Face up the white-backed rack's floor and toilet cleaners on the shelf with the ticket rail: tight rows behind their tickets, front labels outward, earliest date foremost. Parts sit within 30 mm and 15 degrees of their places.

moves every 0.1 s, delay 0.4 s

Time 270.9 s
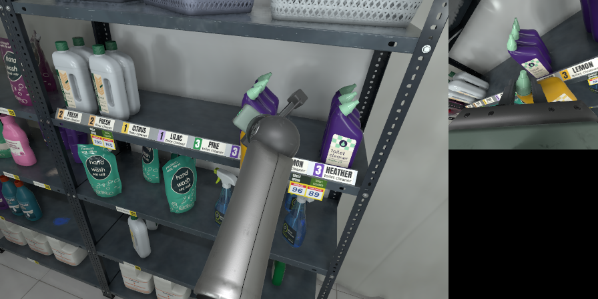C534 R523580398498537593580556479029e491602271

R533492537501506499500
R534499542501506500500
R534503543501507500500
R531507543500507499500
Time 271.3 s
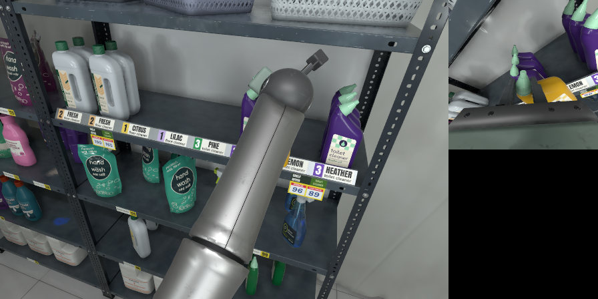C534 R534565403510537592577556469029e488594285

R529512544500506499500
R526514545501506500500
R524515545500506500500
R519515544500506500500
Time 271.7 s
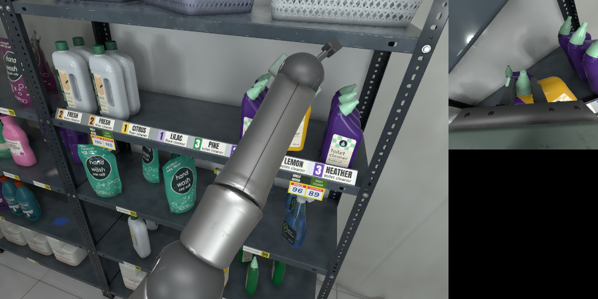C534 R548564422519536592574557463029e493591305

R515515540500506500500
R511514530500504500500
R507512520500503500500
R504510509
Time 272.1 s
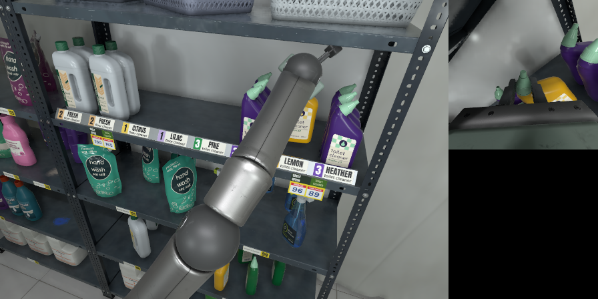C534 R559570442527536589570556456029e499594325

R500507503
R500504500
hold
R500500500
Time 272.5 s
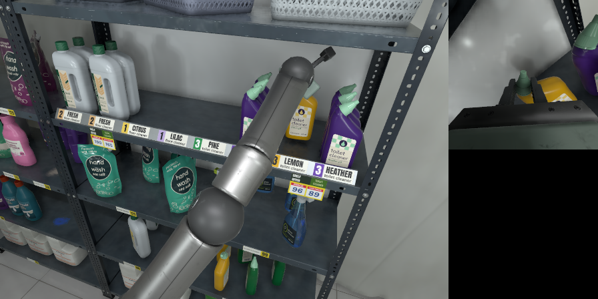C534 R564576456533536587567556451029e502598338

hold
hold
R500500500500500499522
hold
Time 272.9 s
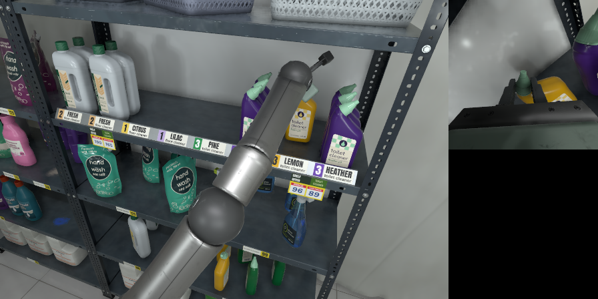C534 R564578457533536587566556451029e502598337

R500501500500500500500
hold
hold
R501499500
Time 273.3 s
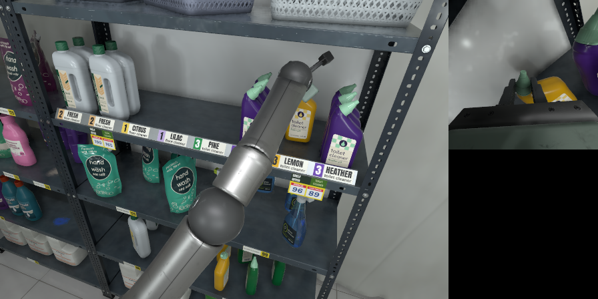C534 R564578457533536587567556451037e502598337

R503497499
R500495494
R495493487
R491490480
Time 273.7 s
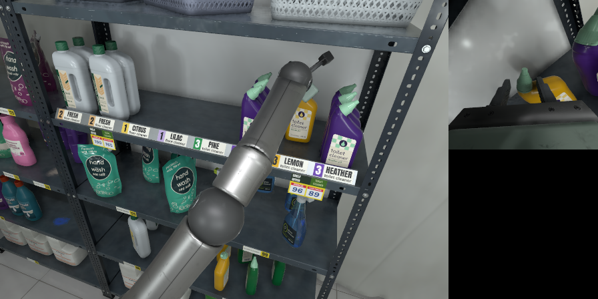C534 R564578457534536587567556451051e502598337

R491491478499500500500e493491478
R493492476494498500500
R495495476488495500511
R496500479485491498500
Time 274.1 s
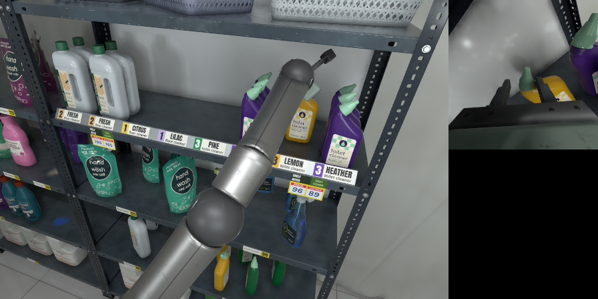C534 R564576454533536587567556451051e501597335

R497504482485489497500
R499506483487488496500
R497508484489487494500
R496509484490486494500
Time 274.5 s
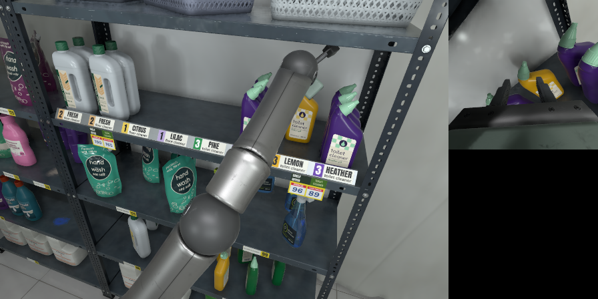C534 R561572443531543585569551449061e500595330

R496508484491486494500
R496510486492486493500
R496509485493485493500
R496509485494484493500
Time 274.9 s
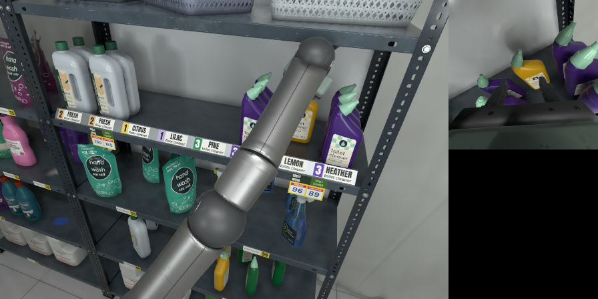C534 R560575435520558579581535454062e503598336

R496510486494484493500
R496510485495485493500
R496510487496484494500
R497510486496484494500
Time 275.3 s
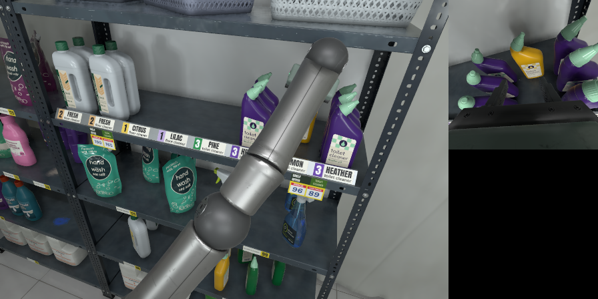C534 R558578428509566575593521470062e505600336

R497510487497484494500
R496510486498483494500
R498510486498483494500
R498511487499483494500
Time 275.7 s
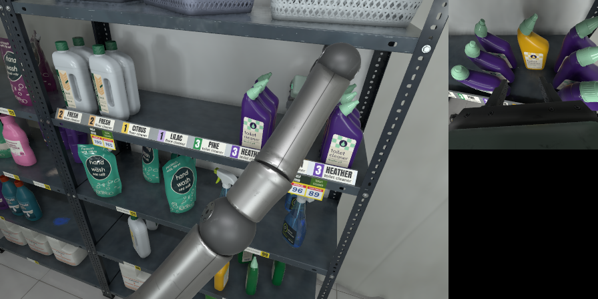C534 R557583421498570571599509493062e508601335

R497512487499483494500
R497513485499483494500
R497514486500483495500e510508487
R497516484501483496500e511509481
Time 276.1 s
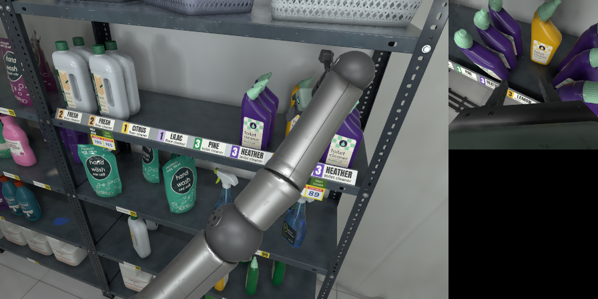C534 R556587415488573567598499519062e510603333

R496519483502482496500e510508476
R492523482503482497500e509509470
R491528481504483499500
R489533479505485502500
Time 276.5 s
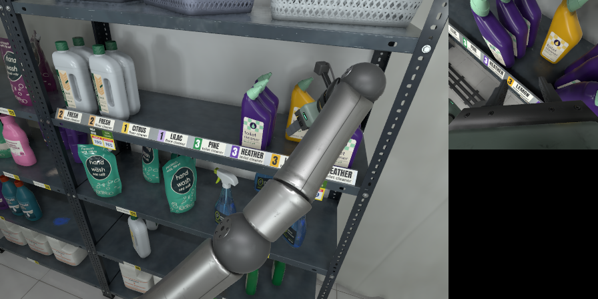C534 R555593409477575562589491544062e514606328

R485537479506487504500
R485537482506491506500
R486535486505495508500
R485539490504498510500
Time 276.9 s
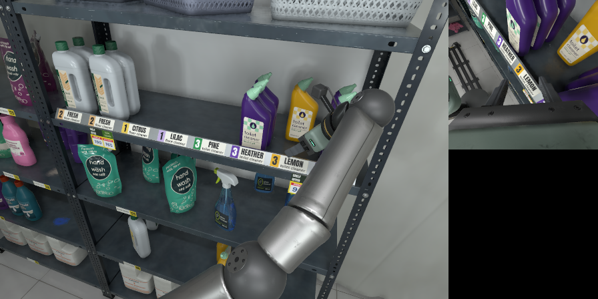C534 R552604401464573558573484566062e519610314

R485543491504500513500e508530466
R486546494503502514500e509534469
R487548497502503515500e507533472
R489548500501504515500e506531477
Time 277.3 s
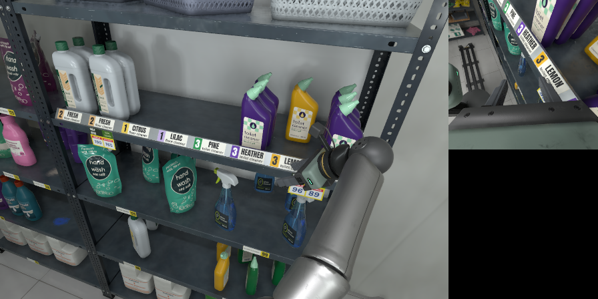C534 R546620393450565557565484575062e523618295

R492549501501506515500
R493549502500507515500
R494549503500507514500
R496550504500506513500
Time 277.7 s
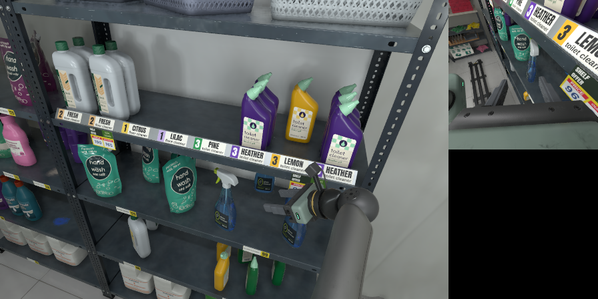C534 R539640390439550561569495573062e527632281

R498550503499506512500
R499549502498506511500
R500550502498506511500
R502551503498506510500
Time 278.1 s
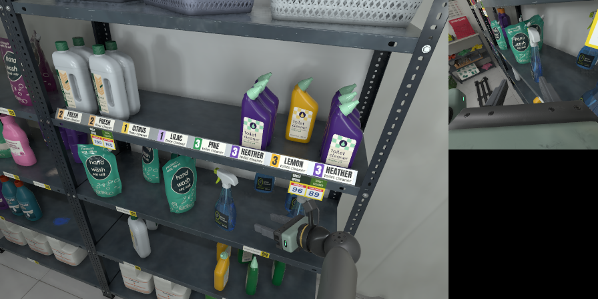C534 R536662391435535567575512566062e529647273

R503550504498505509500
R504549505498504508500
R506548506498503507500
R507543507498502506500e507530512
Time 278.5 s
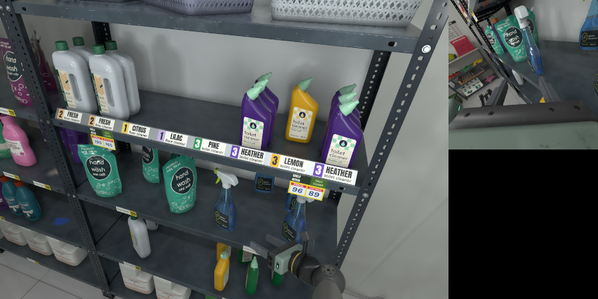C534 R535685392436525573577527558062e531661270

R507537509498501505500e505527511
R506529508498501504500
R505521506499501503500
R503512503
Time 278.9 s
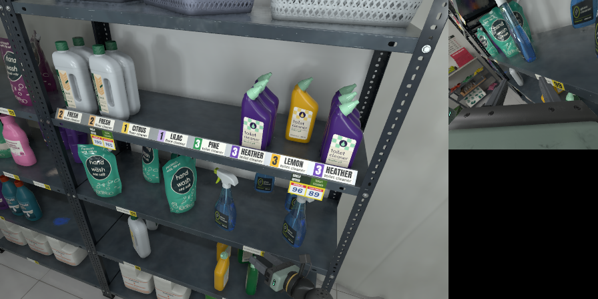C534 R537707395438519576576539552062e533675272

hold
hold
hold
R500502500e501500501
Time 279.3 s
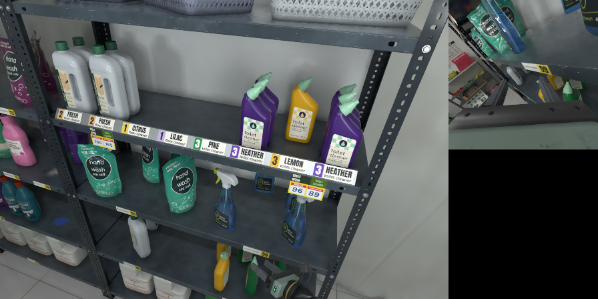C534 R540721398438516577574545550062e535685277

R500508501e501506501
R500516501e500516500
R500522500e500522500
R500526499e500524500
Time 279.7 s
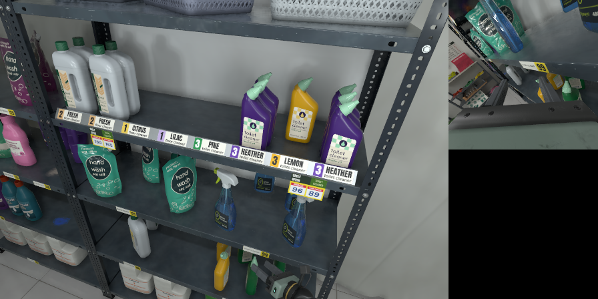C534 R540722398438517577574545550062e535685277

R500526500e500525500
R500522500e500523500
R500520500e500521500
R500516500e500518499
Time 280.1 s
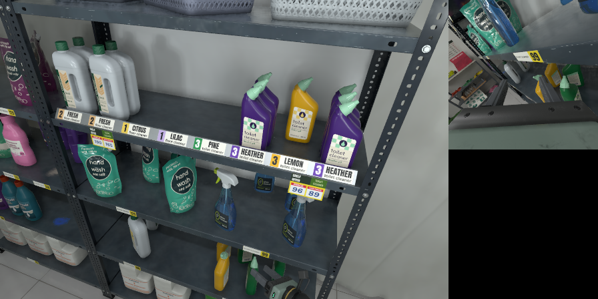C534 R540730398438517577574545550062e535691277

R500509500e500511499
Re500502499
hold
hold
